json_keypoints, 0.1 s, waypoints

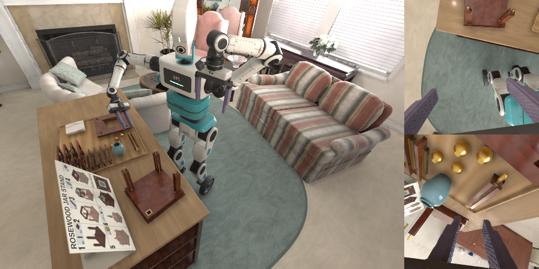R 386 -220 910, 27 78 -56, -94 8 -34, 40. L 298 324 1267, 0 0 -100, 0 -100 0, 128. Base. Camera 909 668 1716, -63 -39 -67, -57 82 6
{"right": {"points": [354.1, -314.1, 977.5, 414.6, -222.5, 920.4, 357.9, -217.5, 900.2]}, "left": {"points": [298.1, 324.0, 1386.7, 298.2, 250.0, 1266.7, 298.2, 398.0, 1266.6]}, "base": [0.0, 0.0, 0.000]}

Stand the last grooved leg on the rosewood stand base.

{"right": {"points": [358.1, -296.6, 955.4, 424.0, -210.0, 896.4, 366.7, -191.6, 890.6]}}
